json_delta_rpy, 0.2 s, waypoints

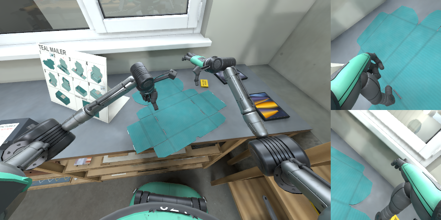R 709 -64 891, 34 23 -91, 78 47 41, 96, tips 16 -36 107, 21 130 107, 4 130 108, -13 131 105, -31 125 83. L 502 98 836, -21 -17 -96, -92 -29 25, 29, tips 16 -17 107, 16 -77 108, 6 -43 74, -10 -40 66, -22 -39 60. Base. Head 6 43. Camera 153 8 1252, 61 8 -79, 10 -99 -2

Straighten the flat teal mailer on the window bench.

{"right": {"position": {"x": 28.0, "y": -26.2, "z": -16.5}, "rotation": {"roll": 0.9, "pitch": 0.6, "yaw": -1.0}, "thumb": {"thumb_x": 0.0, "thumb_y": -0.2, "thumb_z": -0.1}, "index": {"index_x": -0.1, "index_y": 0.7, "index_z": 0.5}, "middle": {"middle_x": 0.0, "middle_y": 0.0, "middle_z": -0.1}, "ring": {"ring_x": 0.0, "ring_y": 0.1, "ring_z": -0.1}}, "left": {"position": {"x": 3.4, "y": -19.7, "z": -28.4}, "rotation": {"roll": 0.1, "pitch": -0.5, "yaw": -1.0}, "thumb": {"thumb_x": -0.1, "thumb_y": 0.1, "thumb_z": -0.2}, "index": {"index_x": -0.6, "index_y": -0.5, "index_z": 0.5}, "middle": {"middle_x": 0.0, "middle_y": 0.0, "middle_z": 0.1}, "ring": {"ring_x": 0.0, "ring_y": 0.0, "ring_z": 0.1}, "little": {"little_x": 0.3, "little_y": 0.0, "little_z": 0.4}}, "head": {"pan": -0.1, "tilt": 0.0}}
